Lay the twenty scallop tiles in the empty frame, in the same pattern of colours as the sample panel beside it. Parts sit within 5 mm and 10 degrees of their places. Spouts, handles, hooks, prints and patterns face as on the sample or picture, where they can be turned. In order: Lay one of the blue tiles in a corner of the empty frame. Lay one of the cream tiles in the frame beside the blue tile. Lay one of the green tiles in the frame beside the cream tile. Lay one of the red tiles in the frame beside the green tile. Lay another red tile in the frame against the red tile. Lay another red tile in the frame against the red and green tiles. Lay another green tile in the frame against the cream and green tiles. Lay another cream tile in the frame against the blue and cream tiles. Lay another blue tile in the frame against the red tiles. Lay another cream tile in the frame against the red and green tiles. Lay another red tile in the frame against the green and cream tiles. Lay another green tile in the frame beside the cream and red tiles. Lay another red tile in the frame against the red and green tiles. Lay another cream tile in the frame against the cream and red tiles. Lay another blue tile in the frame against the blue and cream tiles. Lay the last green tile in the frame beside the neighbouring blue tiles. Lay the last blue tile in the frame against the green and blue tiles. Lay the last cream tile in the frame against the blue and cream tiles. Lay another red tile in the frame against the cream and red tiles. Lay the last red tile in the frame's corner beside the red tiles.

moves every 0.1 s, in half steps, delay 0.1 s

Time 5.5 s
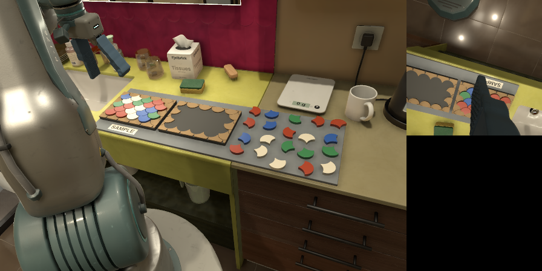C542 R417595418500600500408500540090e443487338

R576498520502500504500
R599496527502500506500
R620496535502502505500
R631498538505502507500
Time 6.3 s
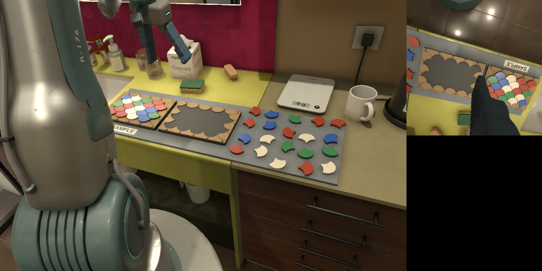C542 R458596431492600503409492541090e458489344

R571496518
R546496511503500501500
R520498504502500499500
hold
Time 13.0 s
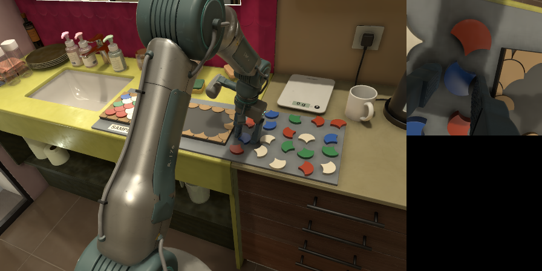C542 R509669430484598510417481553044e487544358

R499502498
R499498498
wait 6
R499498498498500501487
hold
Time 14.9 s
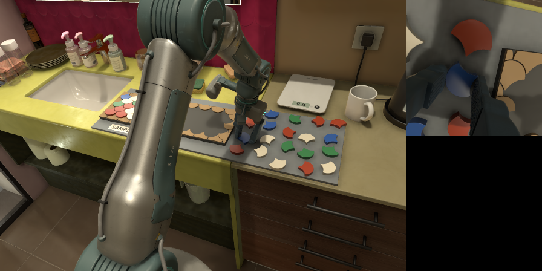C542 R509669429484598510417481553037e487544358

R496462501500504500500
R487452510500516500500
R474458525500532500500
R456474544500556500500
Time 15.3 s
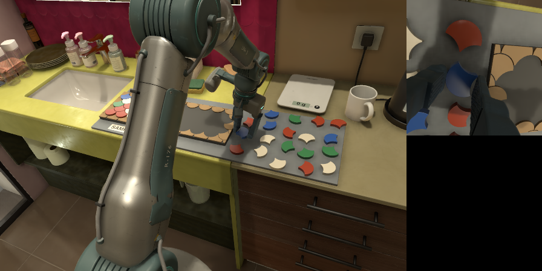C542 R508664430485598511420481557037e485542356

R440486562500576500500
R430496571500588500500
R427498573501594498500
R427498571501596498500
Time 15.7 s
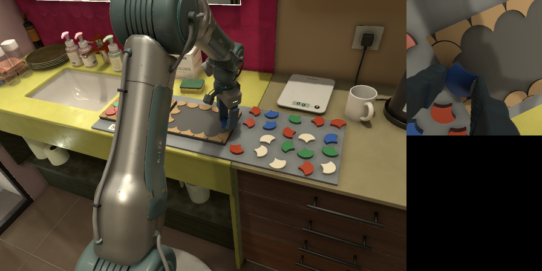C542 R495661444492598516463482591037e477541359

R428496574500596498500
R428498574500596500500
R428498573502596500500
R429496570502594499500
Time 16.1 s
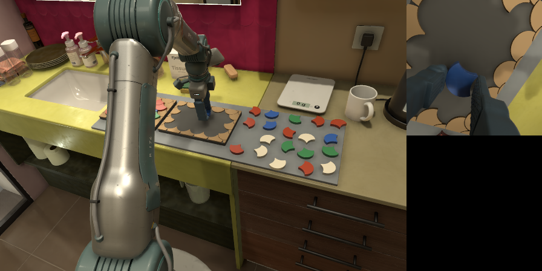C542 R480661459505599516529483594037e467546367

R434496565501588497500
R443500558500578500500
R458508540500558500500
R476514524500536500500
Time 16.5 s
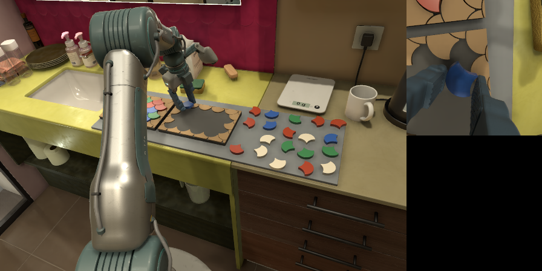C542 R467661472514598511576483562037e458556377

R490510508503516499500
hold
hold
hold
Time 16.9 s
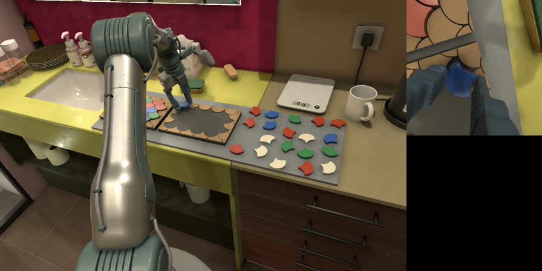C542 R465663474515598510582482554037e455561381

R501498498
hold
R503496499
hold
hold
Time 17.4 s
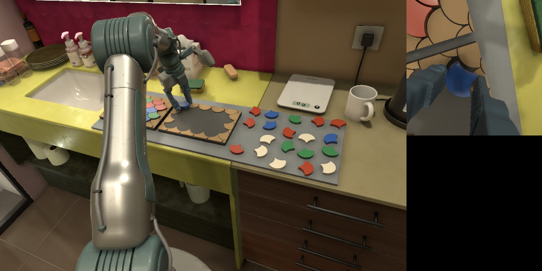C542 R465663475515598510582482554037e456561381

hold
R497504496
R493508496
R495508497500502500500
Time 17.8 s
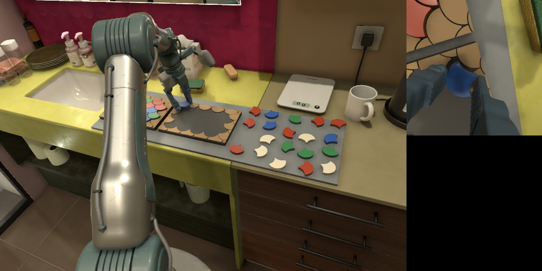C542 R465664475515598510582482554037e456561381

R500502500500504500500
R504500500500504500500
R503500499
hold
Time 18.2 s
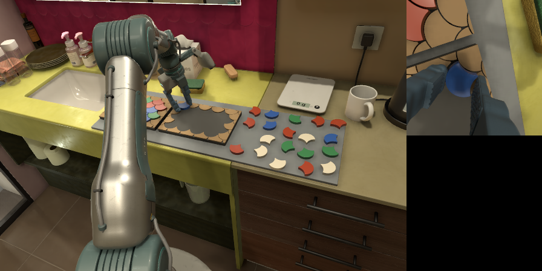C542 R465665475516598509584482552037e455563382

R500498496500500500510
R502498496500500500503
hold
hold
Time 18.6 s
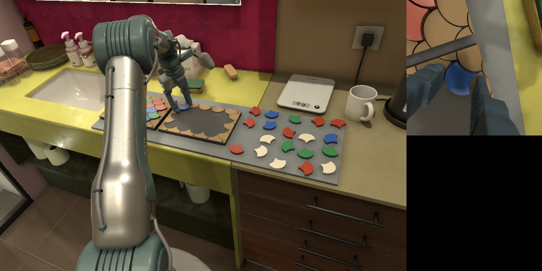C542 R465665475516598509584482552042e455563382

hold
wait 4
R501484498
R503472495502500501503
R515470485502496501500
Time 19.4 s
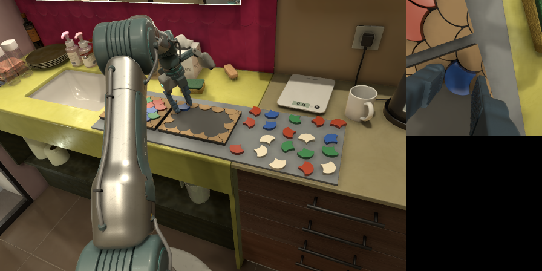C542 R465665475516598509584482552040e455563382

R534478470500488500500
R559488452500480500500
R581492438500472500500
R598496422500466500500
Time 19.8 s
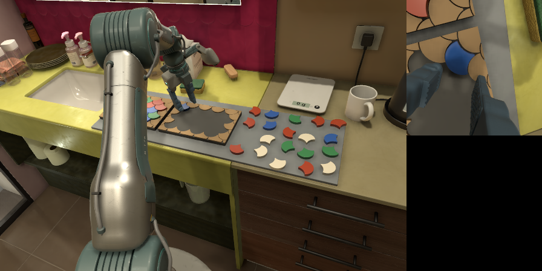C542 R471661470515598511579482558043e459556377

R607496414500462500500
R611496409500462500500
R611496409500462500500
R610498410500462500500
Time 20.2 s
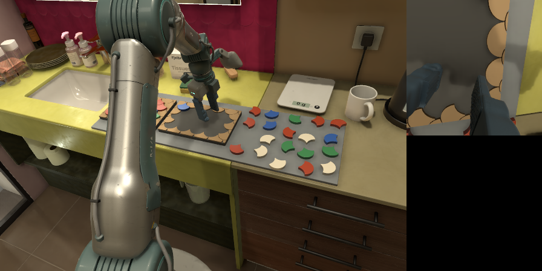C542 R492660454511598515562481576043e469545366

R611498411500462500500
R611498411499460498500
R610498411499460498500
R609498411499460498500
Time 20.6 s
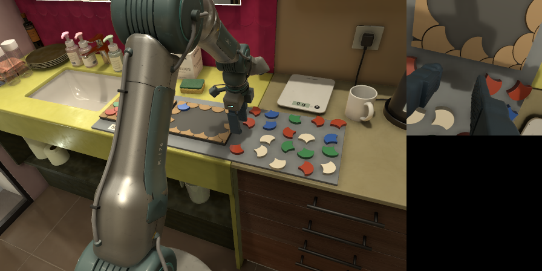C542 R512660438507598517542481589043e480539355

R609498411500462500500
R608498410498460501500
R607498409498460501500
R608498412500460498500
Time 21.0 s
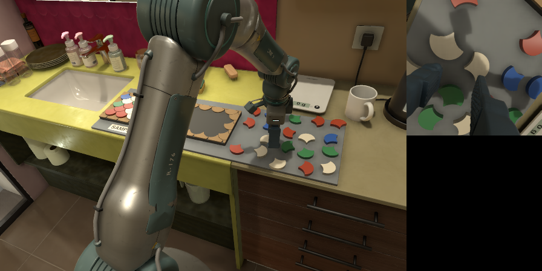C542 R537661418502598519513481597043e492538346

R605500411500462498500
R595502422500466498500
R580506434500470498500
R555512453498478498500
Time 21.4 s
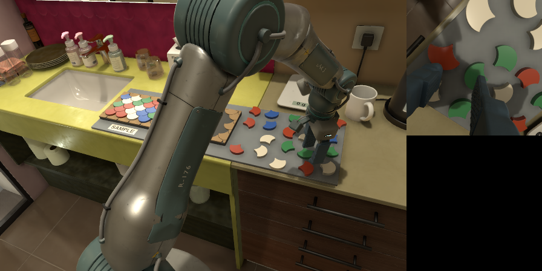C542 R559661400497598519486481597043e504540339

R534516470498488500500
R514512486
R503504494500498498500
hold
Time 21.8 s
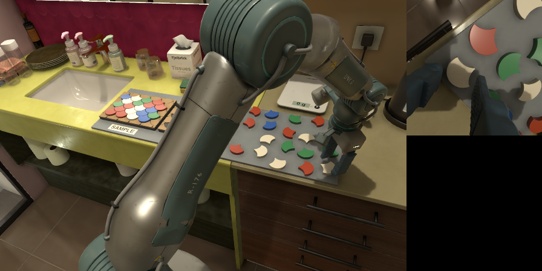C542 R568664394495598518476481595043e510543337

hold
hold
hold
R496498501
hold
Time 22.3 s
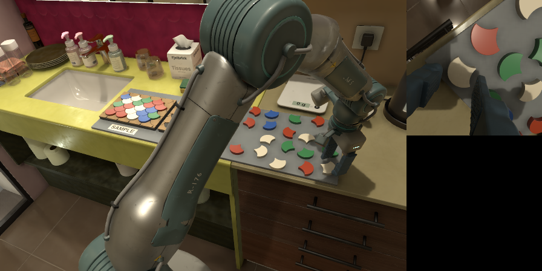C542 R568664393496598518475481595043e510543337

hold
R496496499
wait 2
R496508499500498500500
R494520501
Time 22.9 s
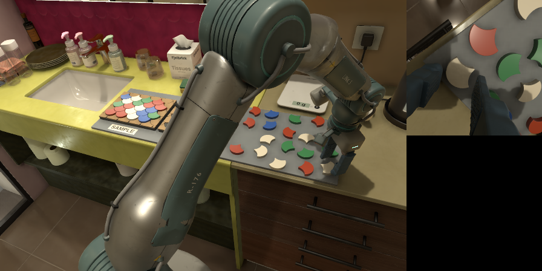C542 R567664394496598518475481595043e510543337

R494524501500498500500
R496518499
R496510497
hold
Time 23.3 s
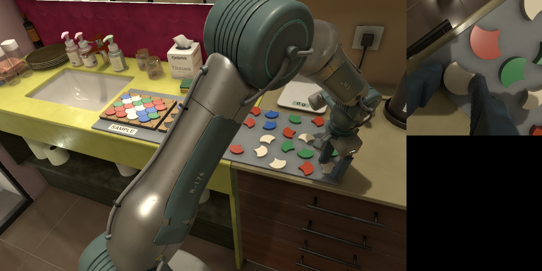C542 R567668394495598518474481595043e511545338

R498498500
hold
R498498500500500500488
hold
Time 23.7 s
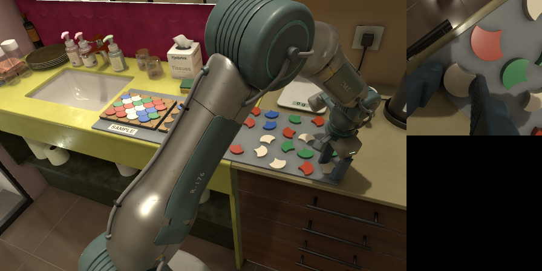C542 R567669394495598518474481595043e511545338

hold
hold
hold
hold
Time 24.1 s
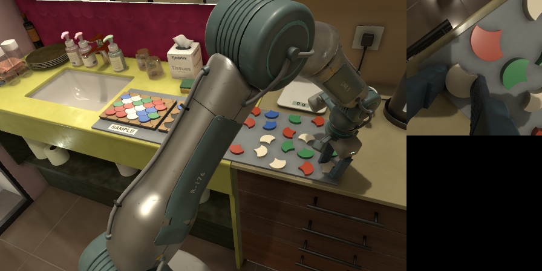C542 R567669394495598518474481595037e511545338

R498496500500500500493
hold
R498496500500500500504
hold
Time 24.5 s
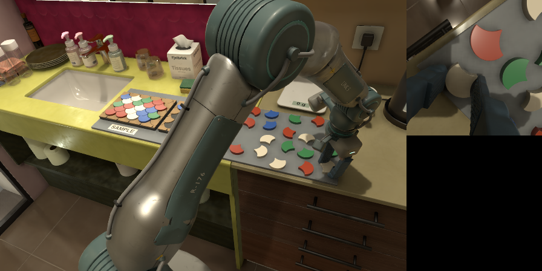C542 R567669394495598518474481595037e512545338

hold
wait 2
R498480498
R496464501
R482454511500506500500
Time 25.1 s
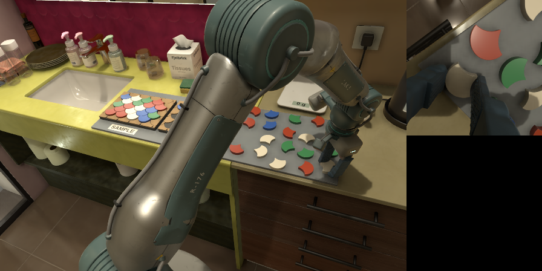C542 R567667394495598518474481595037e511545338

R465460526500512500500
R441472548500522500500
R420486565500532500500
R401494580500538500500
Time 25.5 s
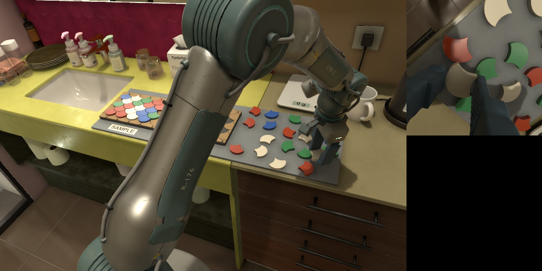C542 R559661401497598518485481597037e505540338

R392496588500542500500
R389496591500544500500
R389498590502544500500
R389498590502544500500
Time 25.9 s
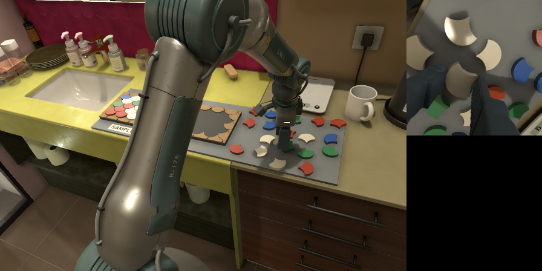C542 R537661419503598518515482597037e493538346

R389496590502544501500
R388496591501544502500
R389496589501544502500
R389498590502544499500
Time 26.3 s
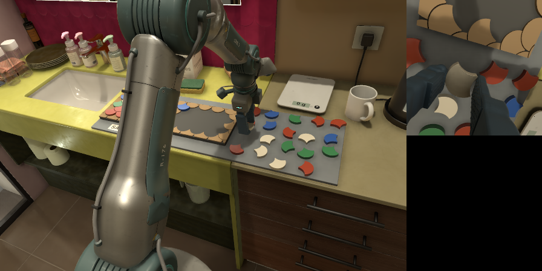C542 R517660435507598517540482590037e482539355

R391498589502544499500
R390498589501544502500
R393498588501544501500
R404498577501540501500
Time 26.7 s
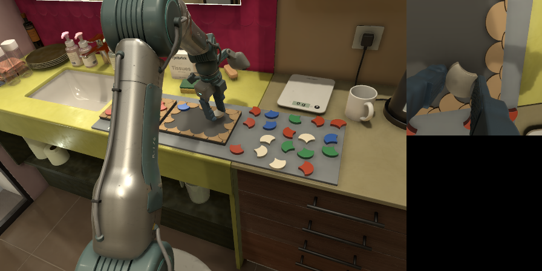C542 R492661456513598513569482570037e470546366

R419498565502534501500
R443506546502524501500
R464512527502514501500
R485510510502506501500
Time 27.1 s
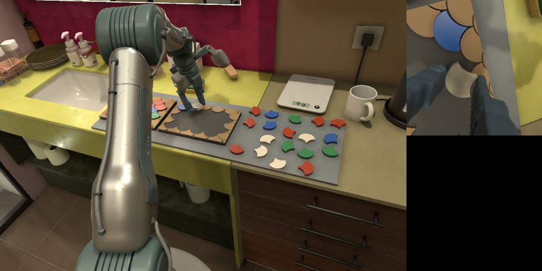C542 R477662468515598510582482554037e462555376

hold
hold
R501496498
R501500498
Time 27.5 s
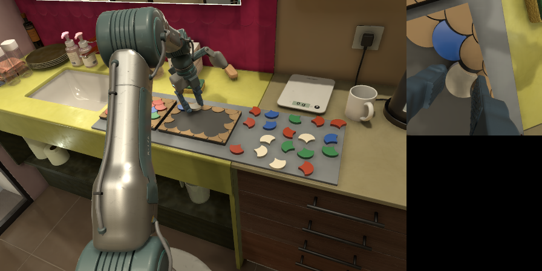C542 R475663469515598510583482553037e461557378

R502508496
R504514497
R504512500500504500500
R505506503
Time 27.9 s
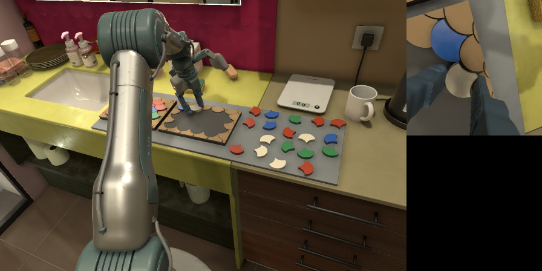C542 R476665469515598510583482553037e461558378

R504502502501504498500
hold
hold
R501496498500500500510
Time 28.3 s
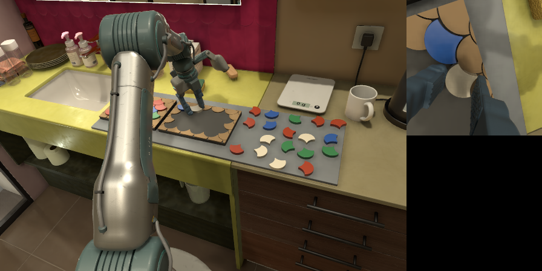C542 R476666470516598510584481550037e461559379

R501498498500500500503
hold
hold
hold
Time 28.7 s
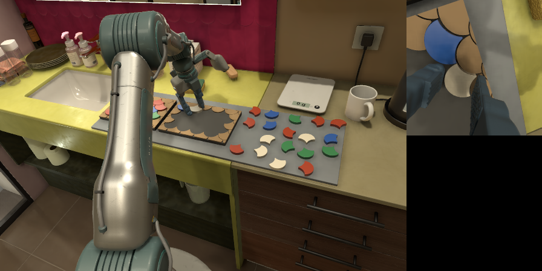C542 R476666470516598510584481551040e461559379

hold
hold
R501496498
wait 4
R502496496
R504496496
R504496496
